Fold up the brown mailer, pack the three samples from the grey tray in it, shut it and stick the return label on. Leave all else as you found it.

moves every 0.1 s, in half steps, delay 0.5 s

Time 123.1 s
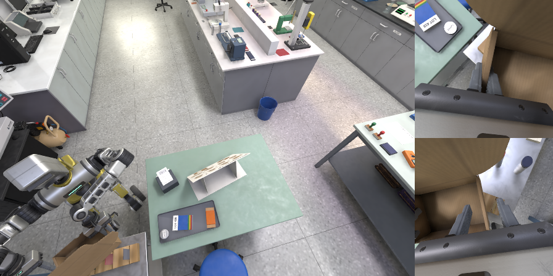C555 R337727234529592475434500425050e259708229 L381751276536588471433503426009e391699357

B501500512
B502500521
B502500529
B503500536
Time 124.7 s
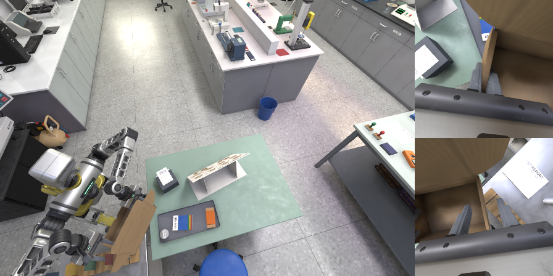C555 R395727261537592491476500403050e333708221 L415751319546588491475503403009e385699398

B507501585
B506501583
B506500581
B506500579
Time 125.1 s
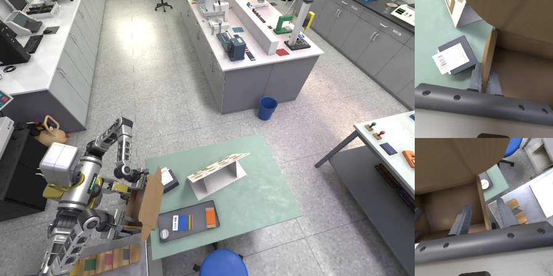C555 R412727283538592499498500400050e356708229 L419751343547588501497503400009e374699412

B506500576
B506501572
B506501567
B505500562
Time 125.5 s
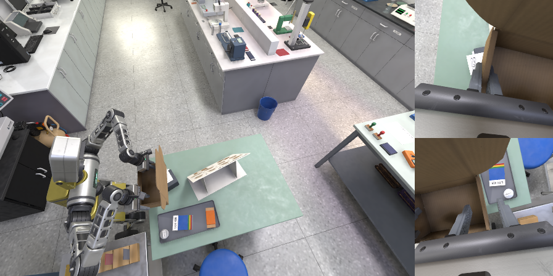C555 R425727312537592509523500403050e385708245 L417751372545588513522503402009e357699427

B504500556
B504500550
B503500543
B503500536
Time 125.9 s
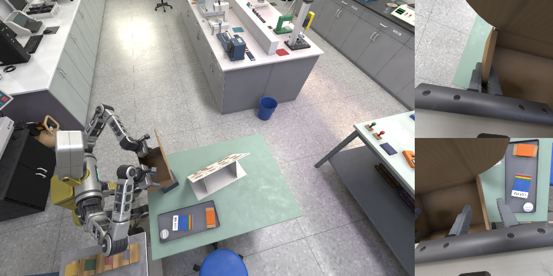C555 R431727343534592518546500411050e411708271 L408751399541588524546503411009e333699438

R500500498 B502500529
R500500498 L502500498 B502500522
R502500498 B501500514
hold
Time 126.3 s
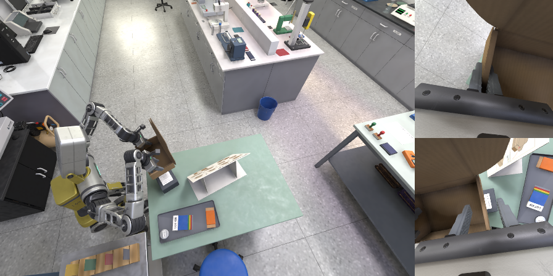C555 R431727362531592523559500419050e419708285 L400751413537588529558503419009e322699441

R500500498
R500500498
hold
hold
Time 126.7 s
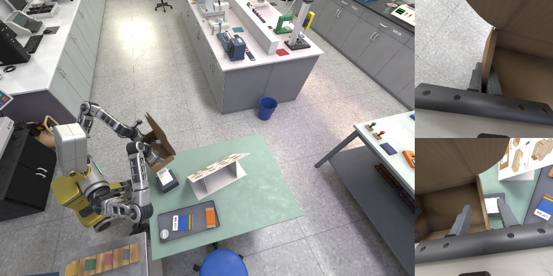C555 R429727373529592525566500425050e425708295 L394751422534588533565503424009e314699442

R506516481500506500504
R515534459498512502512
R525552438498516504500
R528562427498518504506 L500502500
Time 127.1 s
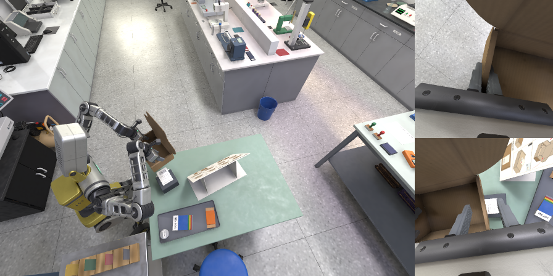C555 R429727374529592526567500425050e425708296 L393751422533588533566503425009e313699442

R530566421498520504500 L500518500
R531568419498520504507 L500536500498500498500
R532568421498520502500 L500546500496500496500
R530568421498518502505 L500548500
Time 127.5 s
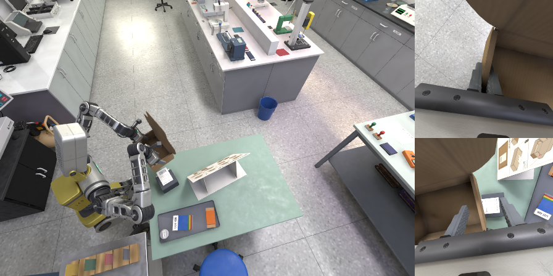C555 R430730370529593524563500423062e426711292 L393751422533588533566503425009e313699442

R530566421498518504500 L500550498498500496500
R532568421498516504506 L500550498496500498500
R532568421498516502500 L500548500496500498500
R528562427498516502500 L500542500498500496500
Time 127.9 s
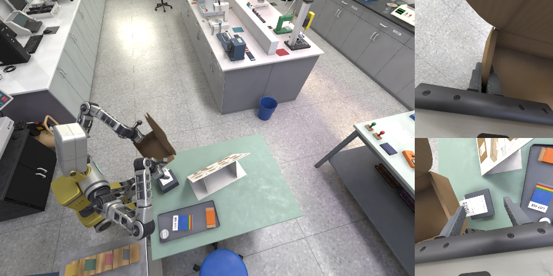C555 R437744353530594519552501415075e425724278 L393755422534588533566502425009e314700443

R518538454 L500526500
R507514483498504500500
L500500500498500500500
hold
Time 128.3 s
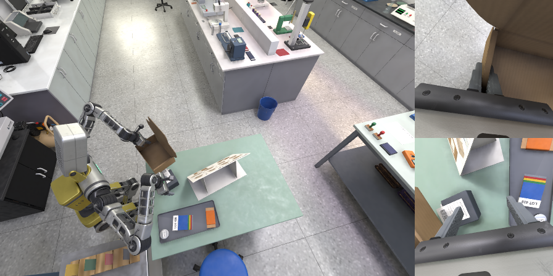C555 R445761334530594514539502408086e416741260 L393767422535589530566499425009e315706446

hold
hold
L500500500
R500500500e498496498 Le502488498
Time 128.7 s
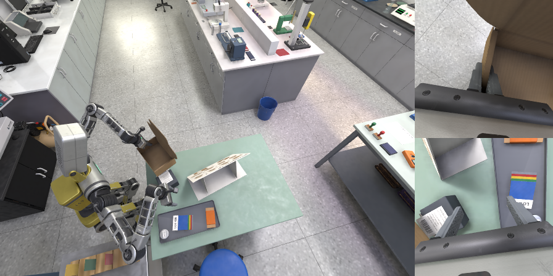C555 R448767326530595512533501406086e412745257 L393771422537588530566498425009e316708447

Re496488496 Le506482499
Re491480493 L500500500e508480501
Re491476491 Le508482503
R500502500e489474491 Le510480503
R500502500e489470491 Le510478503
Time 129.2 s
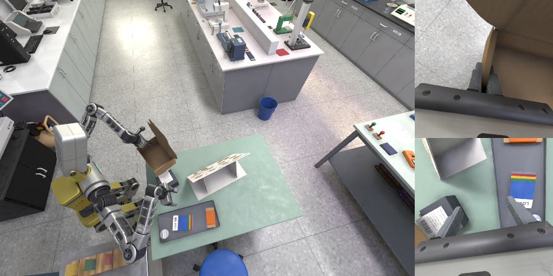C555 R448767326530595511533501406086e413744257 L393772422536588529566498425009e316708447

Re489468493 Le510478503
Re491470493 Le510480503
Re492470495 Le510482503
R500498500e494474495 L500498500e508484503
